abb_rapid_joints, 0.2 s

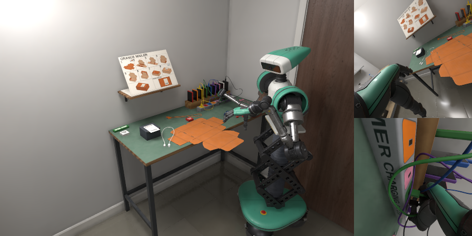R joints 15 16 40 91 -48 -71 -12, 297 -712 895, -64 -56 -53, 65 -76 2, 2, tips 14 35 105, 18 60 109, 6 45 63, -10 43 56, -22 42 51. L joints 7 48 45 132 85 -96 -6, 369 343 1128, 24 -13 -96, -84 46 -27, 96, tips 15 12 123, 21 -106 124, 4 -106 125, -13 -107 122, -28 -104 102. Torso joints 273. Base. Camera 599 1631 1763, 7 -91 -42, -100 -6 -4
T_ROB_R: MoveAbsJ [15.5,16.3,40.1,91.3,-48.2,-71.0,-11.6], vmax, fine, tool0;
T_ROB_R: g_MoveTo 2.0;
T_ROB_R: Set_thumb [14.2,35.4,104.9];
T_ROB_R: Set_index [17.9,60.2,109.0];
T_ROB_R: Set_middle [6.5,44.7,62.8];
T_ROB_R: Set_ring [-10.2,42.7,55.8];
T_ROB_R: Set_little [-21.9,41.9,50.8];
T_ROB_L: MoveAbsJ [7.2,47.6,44.6,132.2,84.9,-96.3,-6.4], vmax, fine, tool0;
T_ROB_L: g_MoveTo 96.0;
T_ROB_L: Set_thumb [15.1,12.0,123.1];
T_ROB_L: Set_index [21.1,-105.7,124.2];
T_ROB_L: Set_middle [4.0,-106.2,125.3];
T_ROB_L: Set_ring [-12.5,-106.9,121.5];
T_ROB_L: Set_little [-28.1,-104.4,102.2];
Set_torso [273.4];
Set_base [0.0,0.0,0.0];

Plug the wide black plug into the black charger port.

T_ROB_R: MoveAbsJ [16.2,16.3,39.8,88.5,-49.3,-71.4,-9.8], vmax, fine, tool0;
T_ROB_R: g_MoveTo 0.0;
T_ROB_R: Set_thumb [20.5,59.5,89.3];
T_ROB_R: Set_index [24.5,32.6,88.4];
T_ROB_R: Set_middle [6.5,44.7,63.0];
T_ROB_R: Set_ring [-10.4,43.0,55.7];
T_ROB_R: Set_little [-21.5,41.9,50.7];
T_ROB_L: MoveAbsJ [7.4,48.0,44.1,132.3,84.9,-96.2,-6.0], vmax, fine, tool0;
